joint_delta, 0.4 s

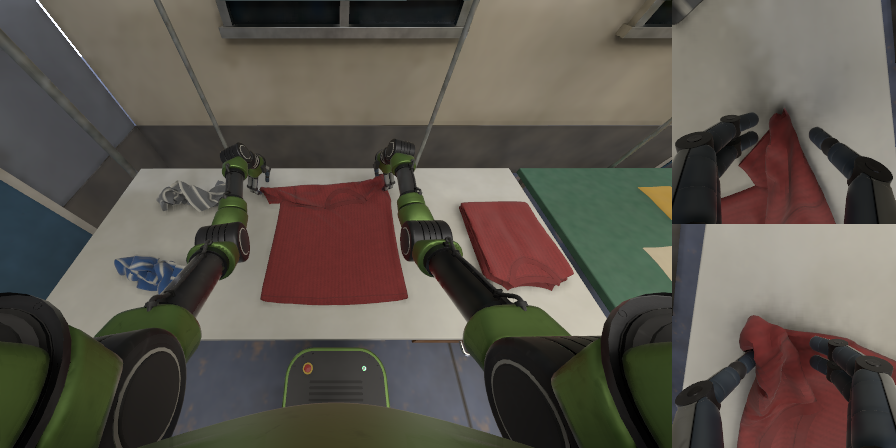R joints -1 48 48 15 -56 149, 816 -198 828, 9 -7 -99, -90 -43 -5, 56, tips 0 -37 145, 12 36 146, -12 36 147. L joints 10 47 48 22 -58 137, 804 321 818, 9 8 -99, 91 -42 5, 55, tips 0 36 145, 12 -36 146, -12 -36 147. Torso joints 528. Base. Head 0 55. Camera 108 1 1523, 57 0 -82, 0 -100 0

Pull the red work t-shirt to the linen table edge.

R500484573491445517499t500500500i500500500m500500500 L501482581488442526501t500500500i500499500m500500500 E500499
